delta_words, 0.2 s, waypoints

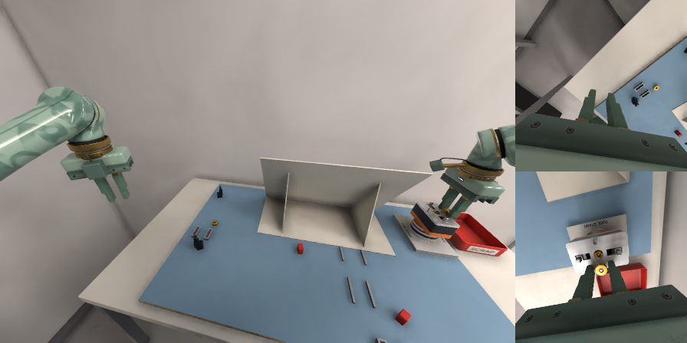R 568 361 378, 0 100 -1, 17 1 98, 26. L -363 283 352, 0 100 0, 93 0 38, 20. Base. Head -8 31. Camera 492, 0 52 86, 100 0 0

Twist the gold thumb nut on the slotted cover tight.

R left 1 down 1 away 1 ccw 27 tipleft 1 B500500500
